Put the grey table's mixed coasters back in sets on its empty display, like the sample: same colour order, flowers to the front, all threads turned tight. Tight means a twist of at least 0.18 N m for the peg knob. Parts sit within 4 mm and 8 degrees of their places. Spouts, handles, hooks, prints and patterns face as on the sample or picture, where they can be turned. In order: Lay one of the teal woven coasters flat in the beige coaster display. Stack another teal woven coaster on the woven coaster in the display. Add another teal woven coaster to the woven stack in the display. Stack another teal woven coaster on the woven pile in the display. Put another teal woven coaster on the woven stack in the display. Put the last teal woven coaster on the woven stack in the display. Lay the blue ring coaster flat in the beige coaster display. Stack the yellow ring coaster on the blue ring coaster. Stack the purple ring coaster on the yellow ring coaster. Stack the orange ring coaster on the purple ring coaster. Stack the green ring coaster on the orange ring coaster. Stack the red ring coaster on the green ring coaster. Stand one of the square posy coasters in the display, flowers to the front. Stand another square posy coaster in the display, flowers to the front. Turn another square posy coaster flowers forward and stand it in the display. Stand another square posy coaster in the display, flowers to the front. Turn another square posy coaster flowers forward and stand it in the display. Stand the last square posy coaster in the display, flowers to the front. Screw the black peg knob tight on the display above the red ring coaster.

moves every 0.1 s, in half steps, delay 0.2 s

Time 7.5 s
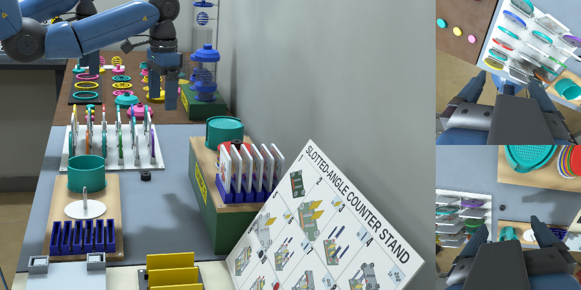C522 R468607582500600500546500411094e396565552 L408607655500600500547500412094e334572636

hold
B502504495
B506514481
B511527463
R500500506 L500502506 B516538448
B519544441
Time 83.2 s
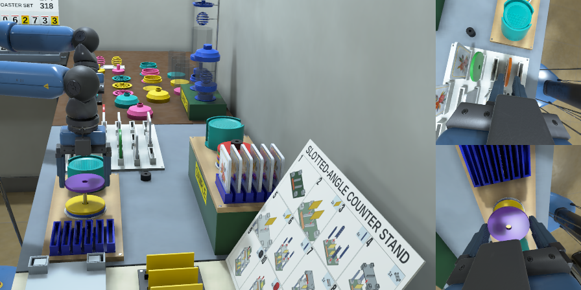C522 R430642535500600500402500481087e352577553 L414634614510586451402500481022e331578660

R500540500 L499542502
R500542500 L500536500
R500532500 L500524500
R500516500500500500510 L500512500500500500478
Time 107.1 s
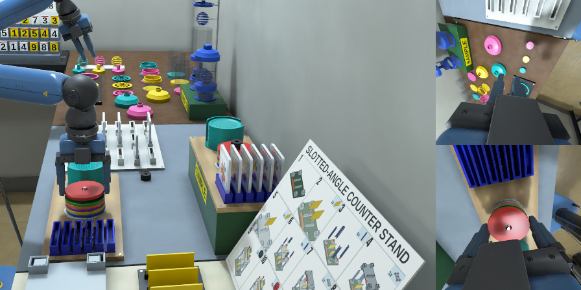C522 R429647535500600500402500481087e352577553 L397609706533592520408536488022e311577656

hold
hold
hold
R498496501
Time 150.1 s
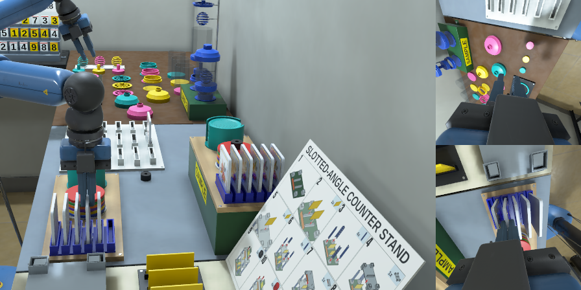C522 R438637502500600500402500481005e369573541 L397609706533592520408536488022e311577656

hold
hold
R500496500
R500480500
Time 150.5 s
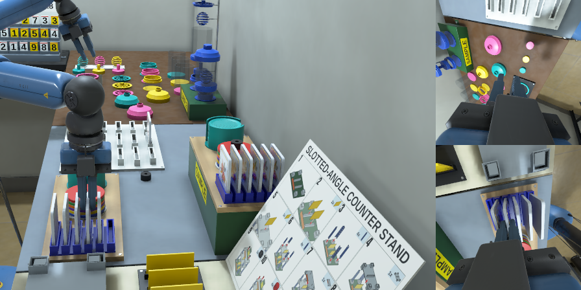C522 R438638502500600500402500481015e369572541 L397609706533592520408536488022e311577656

R499464504
R500452525
R505450550502500499510
R509468587502500499511
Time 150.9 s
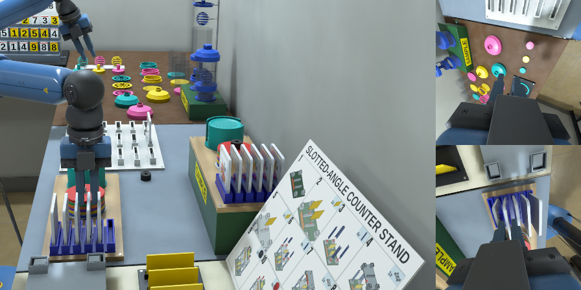C522 R438633503500600500402500482015e368573542 L397609706533592520408536488022e311577656

R511492617502500501500
R512502629502500501500
R515502633502500501500
R515502633504500501500
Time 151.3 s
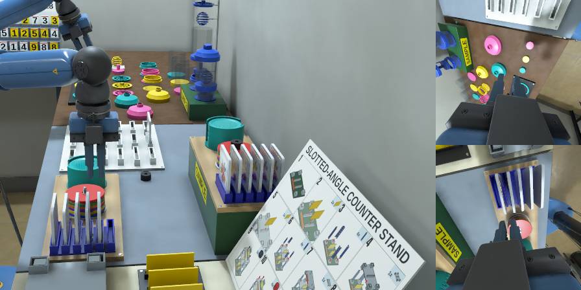C522 R441627524500600501402500481019e365575549 L397609706533592520408536488022e311577656

R512504631
R512504631
R513502633504500501500
R515502633
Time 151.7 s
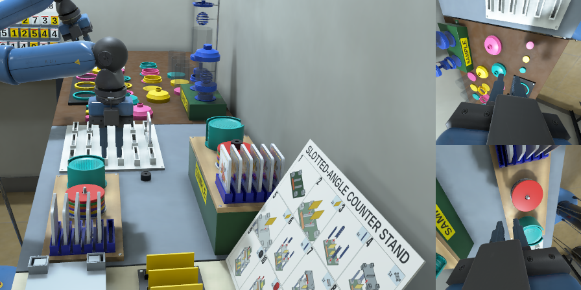C522 R444628553499600502402500481022e365575556 L397609706533592520408536488022e311577656

R515502633504500499500
R515502633504500499500
R513502633504500501500
R515502633
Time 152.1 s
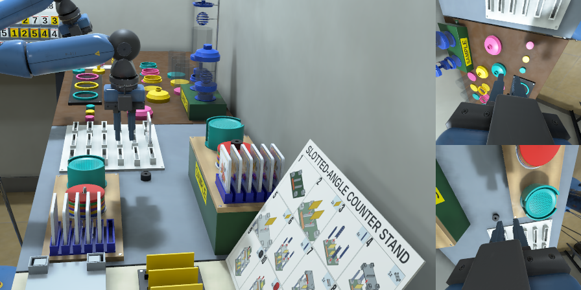C522 R447628582499600504402500481022e370573563 L397609706533592520408536488022e311577656

R515502633504500501500
R515502633
R515502633504500499500
R515500633504500499500
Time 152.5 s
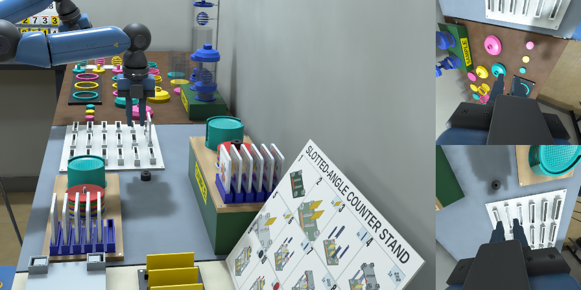C522 R450629611498600506402499481022e380567575 L397609706533592520408536488022e311577656

R513502627
R510510601504500499500
R508518568
R504520532
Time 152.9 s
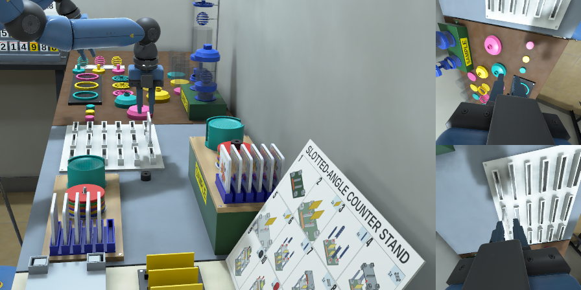C522 R453630638498600507402500481022e390556590 L397609706533592520408536488022e311577656

R502516508
hold
hold
hold
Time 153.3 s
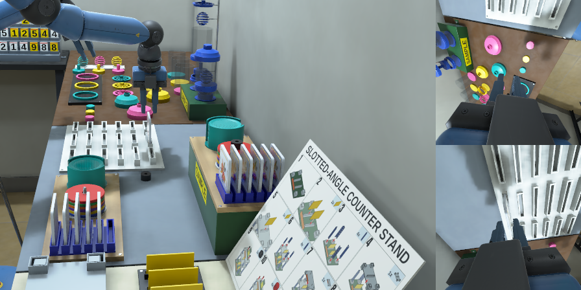C522 R453634645499600508402500481022e393552594 L397609706533592520408536488022e311577656

hold
R500500500
hold
hold
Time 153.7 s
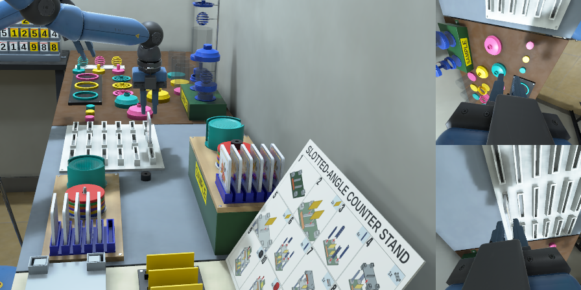C522 R453634645499600509402500481022e393552594 L397609706533592520408536488022e311577656

R502502499
hold
hold
hold
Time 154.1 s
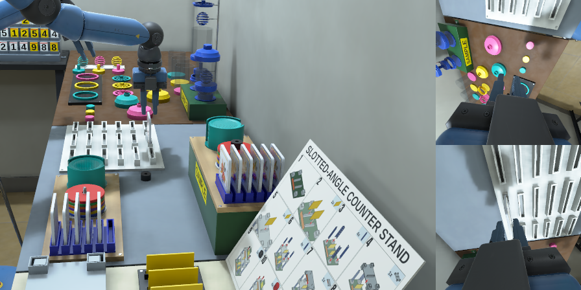C522 R454634645499600509402500481022e393551594 L397609706533592520408536488022e311577656

R499504498
R499512498
R500520500
R500526500
R500522500
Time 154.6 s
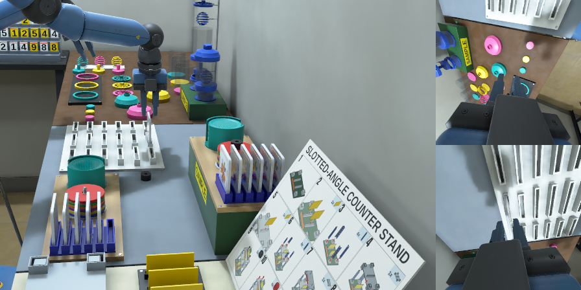C522 R454636644499600509402501481022e394550595 L397609706533592520408536488022e311577656

R500512500500500500478
R500504500
hold
hold
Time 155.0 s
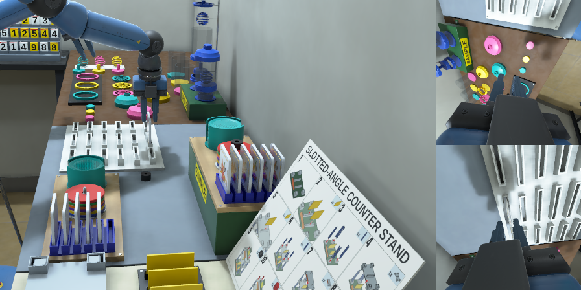C522 R454640644499600508402500481021e396547596 L397609706533592520408536488022e311577656

hold
hold
R500498500
R500486500
R501470498
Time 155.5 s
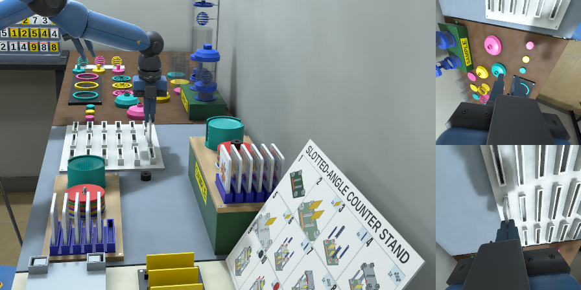C522 R454640644499600509402500481005e396547596 L397609706533592520408536488022e311577656

R501456481
R500448461500500500500
R495460427
R495478396
